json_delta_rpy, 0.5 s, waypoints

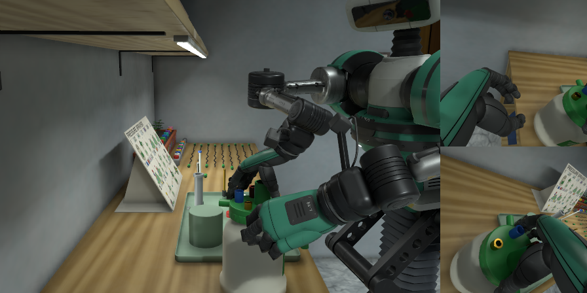R 413 98 190, 0 -3 -100, 66 -75 3, 96, tips 12 -15 122, 22 108 122, 4 107 125, -13 102 122, -28 102 103. L 435 283 211, -4 -73 -69, -100 -1 7, 27, tips 15 -26 124, 24 -68 125, 6 -68 125, -10 -41 66, -21 -39 60. Base. Camera 622 860 474, -17 -96 -20, -98 17 1

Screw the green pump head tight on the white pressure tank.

{"right": {"position": {"x": -0.3, "y": 0.4, "z": 22.7}, "rotation": {"roll": -0.8, "pitch": 0.9, "yaw": 34.4}, "thumb": {"thumb_x": 0.1, "thumb_y": -8.6, "thumb_z": -4.9}, "index": {"index_x": -1.1, "index_y": 9.9, "index_z": -6.0}, "middle": {"middle_x": 0.0, "middle_y": 9.6, "middle_z": -6.5}, "ring": {"ring_x": 0.9, "ring_y": 14.6, "ring_z": -6.0}, "little": {"little_x": 0.1, "little_y": 12.1, "little_z": -8.9}}, "left": {"position": {"x": -0.4, "y": 0.0, "z": -0.1}, "thumb": {"thumb_x": 0.2, "thumb_y": -0.2, "thumb_z": -0.3}, "index": {"index_x": 0.0, "index_y": -0.2, "index_z": 0.0}, "middle": {"middle_x": 0.0, "middle_y": -0.2, "middle_z": 0.1}, "ring": {"ring_x": -0.1, "ring_y": -0.3, "ring_z": 0.1}, "little": {"little_x": 0.6, "little_y": 0.0, "little_z": -0.2}}, "base": {"forward": -0.1, "left": 0.1, "turn_left": 0.0}}
